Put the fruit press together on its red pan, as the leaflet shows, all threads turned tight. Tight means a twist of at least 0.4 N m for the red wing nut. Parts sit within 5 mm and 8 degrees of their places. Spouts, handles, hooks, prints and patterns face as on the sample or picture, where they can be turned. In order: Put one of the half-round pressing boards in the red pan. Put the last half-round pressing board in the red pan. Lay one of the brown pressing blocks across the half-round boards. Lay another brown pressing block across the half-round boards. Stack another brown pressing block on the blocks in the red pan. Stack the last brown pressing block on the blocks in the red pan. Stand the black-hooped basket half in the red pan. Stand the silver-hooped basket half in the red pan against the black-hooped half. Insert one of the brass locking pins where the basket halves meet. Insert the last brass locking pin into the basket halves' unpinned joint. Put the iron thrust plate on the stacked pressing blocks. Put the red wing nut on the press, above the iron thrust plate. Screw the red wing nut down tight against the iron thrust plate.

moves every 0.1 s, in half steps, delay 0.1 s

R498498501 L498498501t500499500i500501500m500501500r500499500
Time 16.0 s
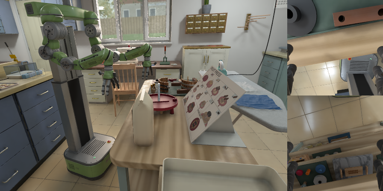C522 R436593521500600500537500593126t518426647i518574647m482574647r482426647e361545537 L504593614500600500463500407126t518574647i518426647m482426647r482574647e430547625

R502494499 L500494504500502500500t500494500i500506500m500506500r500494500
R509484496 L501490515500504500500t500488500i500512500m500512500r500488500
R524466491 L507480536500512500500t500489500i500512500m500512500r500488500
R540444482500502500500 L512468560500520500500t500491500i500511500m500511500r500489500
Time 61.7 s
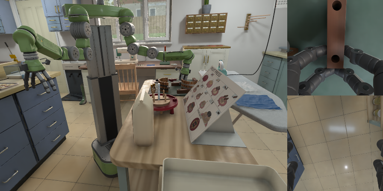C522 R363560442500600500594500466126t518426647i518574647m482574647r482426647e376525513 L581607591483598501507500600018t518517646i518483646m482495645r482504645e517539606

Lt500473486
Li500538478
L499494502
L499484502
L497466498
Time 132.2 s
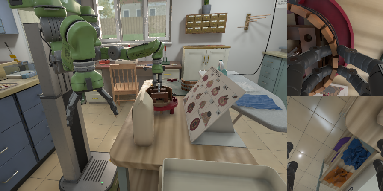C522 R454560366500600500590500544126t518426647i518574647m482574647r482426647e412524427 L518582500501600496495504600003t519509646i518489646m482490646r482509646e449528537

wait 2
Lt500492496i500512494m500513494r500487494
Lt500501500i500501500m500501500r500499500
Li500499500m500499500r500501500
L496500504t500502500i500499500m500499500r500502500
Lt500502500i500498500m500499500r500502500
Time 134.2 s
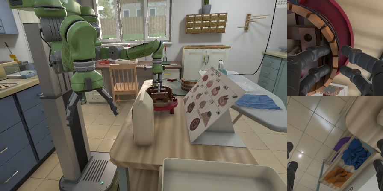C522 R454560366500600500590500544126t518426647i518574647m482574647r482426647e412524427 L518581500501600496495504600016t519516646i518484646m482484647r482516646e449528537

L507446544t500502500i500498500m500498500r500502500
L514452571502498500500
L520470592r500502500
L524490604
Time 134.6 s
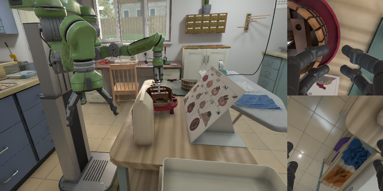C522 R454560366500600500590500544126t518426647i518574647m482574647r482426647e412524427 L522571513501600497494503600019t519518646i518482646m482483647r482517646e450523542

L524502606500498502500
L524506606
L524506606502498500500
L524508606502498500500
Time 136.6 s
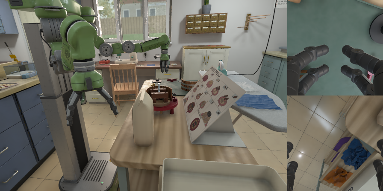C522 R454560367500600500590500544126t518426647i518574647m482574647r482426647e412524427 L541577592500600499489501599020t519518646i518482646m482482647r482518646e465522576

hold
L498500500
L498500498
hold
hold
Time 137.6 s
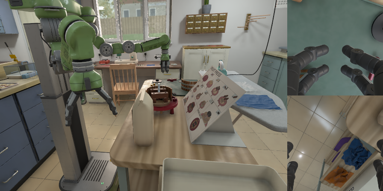C522 R452560366500600500591500542126t518426647i518574647m482574647r482426647e412524427 L543577589500600499491501600020t519518646i518482646m482482647r482518646e467522575

B527522439
B530524431
B532526428
B531525429
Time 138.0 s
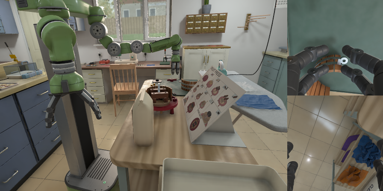C522 R438560362500600500596500527126t518426647i518574647m482574647r482426647e408524428 L564577567500600499507501600020t519518646i518482646m482482647r482518646e487522565

B528523436
B523519445
B517514460
B510508476
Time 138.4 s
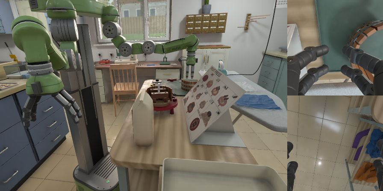C522 R423560360500600499600500509126t518426647i518574647m482574647r482426647e404524431 L584577539500600499526501597020t519518646i518482646m482482647r482518646e508522551

hold
hold
hold
hold
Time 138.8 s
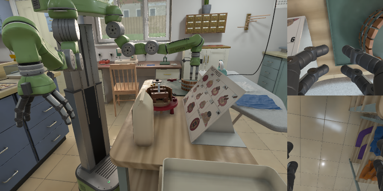C522 R418560360500600500600500504126t518426647i518574647m482574647r482426647e404524432 L587577531500600500530500595020t519518646i518482646m482482647r482518646e511522547

hold
hold
hold
hold
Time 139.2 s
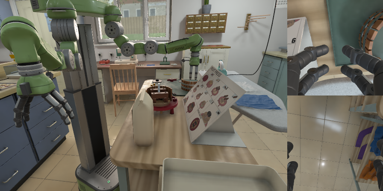C522 R418560360500600500600500504126t518426647i518574647m482574647r482426647e404524431 L587577531500600499530501596020t519518646i518482646m482482647r482518646e512522547

hold
hold
L499502514
L504506532
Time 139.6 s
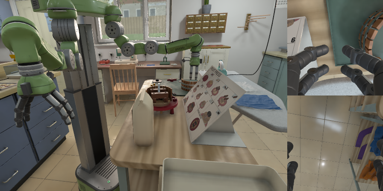C522 R418560360500600500600500504126t518426647i518574647m482574647r482426647e404524432 L587577532500600499530501596020t519518646i518482646m482482647r482518646e512522547

L511514556500498500500
L513518571
L513518575
L510512566
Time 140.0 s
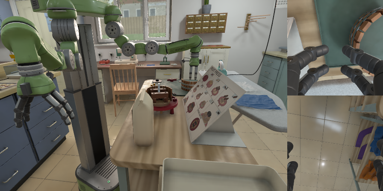C522 R418560360500600500600500504126t518426647i518574647m482574647r482426647e404524431 L589580541500600499529501596020t519518646i518482646m482482647r482518646e513523552

L505508545502498499500
L502504524
hold
hold
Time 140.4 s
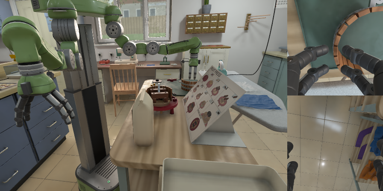C522 R418560360500600500600500504126t518426647i518574647m482574647r482426647e404524431 L591582551500600500528500596020t519518646i518482646m482482647r482518646e514524556

hold
hold
L498512504
L496526505
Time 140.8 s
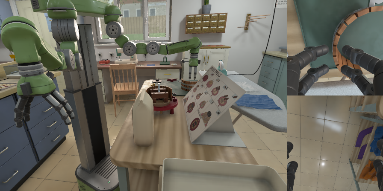C522 R418560360500600500600500504126t518426647i518574647m482574647r482426647e404524431 L591582551500600500528500596020t519518646i518482646m482482647r482518646e514524556

L495540503
L496544500
L497534502
L498520501
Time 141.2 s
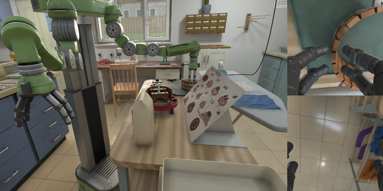C522 R418560360500600500600500504126t518426647i518574647m482574647r482426647e404524431 L591591551500600500528500596020t519518646i518482646m482482647r482518646e514528556

hold
hold
hold
hold
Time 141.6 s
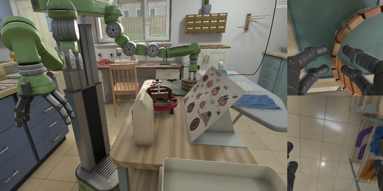C522 R418560360500600500600500504126t518426647i518574647m482574647r482426647e404524431 L591592551500600500528500596020t519518646i518482646m482482647r482518646e514529556

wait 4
Lt500496500i500504500m500505500r500496500
hold
Lt500496500i500504500m500505500r500496500
Lt500496500i500504500m500505500r500495500
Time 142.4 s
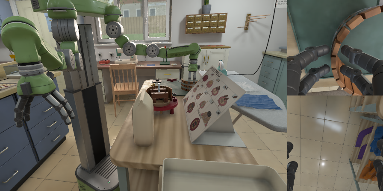C522 R418560360500600500600500504126t518426647i518574647m482574647r482426647e404524431 L591592551500600500528500596014t519515646i518484646m482485647r482515646e514529556

Lt500496500i500504500m500505500
Lt500496500i500504500m500505500r500495500
Lt500501500i500505500m500500499r500499500
Lt500497499i500505498m500507497r500494498
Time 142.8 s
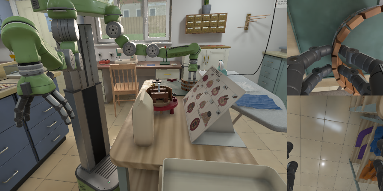C522 R418560360500600500600500504126t518426647i518574647m482574647r482426647e404524431 L591592551500600500528500596007t519511647i518488647m482489647r482512647e514529556

Lt500490495i500514493m500516492r500484492
Lt500483492i500522488m500525488r500475487
Lt500482491i500523487m500526486r500474486
Lm500525487
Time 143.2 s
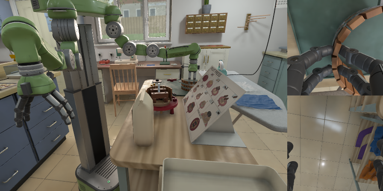C522 R418560360500600500600500504126t518426647i518574647m482574647r482426647e404524431 L591592551500600500528500596004t519510646i518490646m482491646r482510646e514529556

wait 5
L497496502
hold
hold
hold
L497488499e503482498
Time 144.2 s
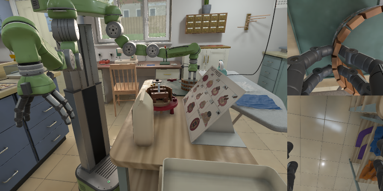C522 R418560360500600500600500504126t518426647i518574647m482574647r482426647e404524431 L591592552500600500528500596003t519510646i518490646m482491646r482510646e513529556

L496476498e502478499
L491452492e499482494
L480432481
L469414462500496500500
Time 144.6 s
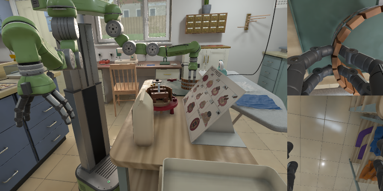C522 R418560360500600500600500504126t518426647i518574647m482574647r482426647e404524432 L590588551500600500528500596003t519510646i518491646m482491646r482510646e513526556

L455416445500494500500
L443424431500494500500
L437434425499492503500
L433446419499492503500
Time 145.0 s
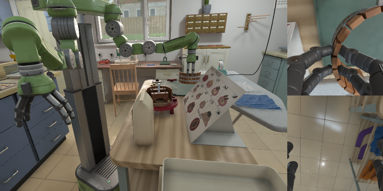C522 R418560360500600500600500504126t518426647i518574647m482574647r482426647e404524432 L583572540501600500525500597003t519510646i518491645m482491646r482510646e506522552

L434454416499492503500
L431460415501492502500
L431460415501490502500
L429462412499490503500e466482464
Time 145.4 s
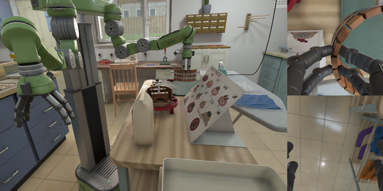C522 R418560360500600500600500504126t518426647i518574647m482574647r482426647e404524432 L568561521501600500518500598003t519510646i518491645m482491646r482510646e494516543

L430462413499490503500e470490467
L430464413499492503500e473492465
L431462415498492501500e475486464
Re502502499 L430464413499490503500e475480464
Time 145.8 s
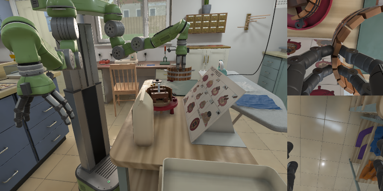C522 R418560360500600500600500504126t518426647i518574647m482574647r482426647e404524432 L555554505500600500513500599003t519510646i518491645m482491646r482510646e489515538

L430462413501490502500
L430464413500492500500e480480461
L431466415500492500500e482486460
L431478415498490501500
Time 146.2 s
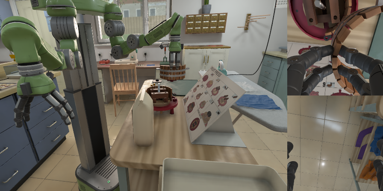C522 R418560360500600500600500504126t518426647i518574647m482574647r482426647e404524432 L541547487500600500506500600003t519510646i518491645m482491646r482510646e483511531

L431490415498490501500
L433520419499492503500
L440544426498492501500
L453570446500494500500
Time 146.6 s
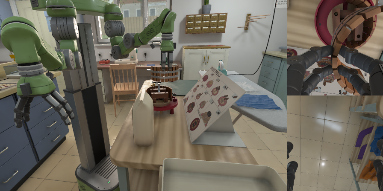C522 R418560360500600500600500504126t518426647i518574647m482574647r482426647e404524432 L527546468500600500500500600003t519510646i518491645m482491646r482510646e479509523

L469586465500496500500i500522488m500523488
L483586482
L492578493498498501500
L496560500497498499500
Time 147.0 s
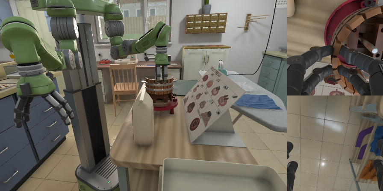C522 R418560360500600500600500504126t518426647i518574647m482574647r482426647e404524432 L520562459500600501496499600003t519510646i518491645m482491646r482510646e476520519

L497546502
L498526504
L498512504500500500500
R499498503
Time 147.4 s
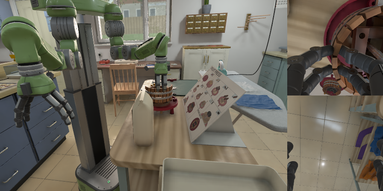C522 R418560360500600500600500504126t518426647i518574647m482574647r482426647e404524432 L520573459500600500495500600003t519510646i518491645m482491646r482510646e475527520

hold
L500498504
hold
hold
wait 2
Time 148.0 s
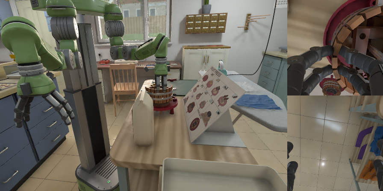C522 R418560360500600500600500504126t518426647i518574647m482574647r482426647e404524432 L520573459500600500495500600003t519510646i518491645m482491646r482510646e475528520

L500498504
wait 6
L499502505503500501500
L499508507504500500500
L500518509507500501500
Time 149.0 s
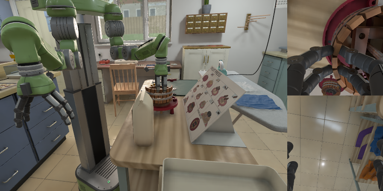C522 R418560360500600500600500504126t518426647i518574647m482574647r482426647e404524432 L520574459499600501495499600003t519510646i518491645m482491646r482510646e475528520

L501524511509500500500
L500524509
L498522508504500500500
L499516505
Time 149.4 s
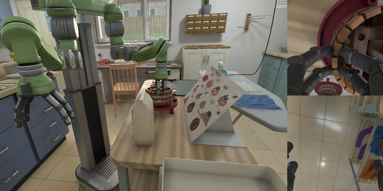C522 R418560360500600500600500504126t518426647i518574647m482574647r482426647e404524432 L520579460500600506495494600003t519510646i518491645m482491646r482510646e475529519

L499510505
L500504504t500483491i500522489m500523489r500474486
L499502503
hold
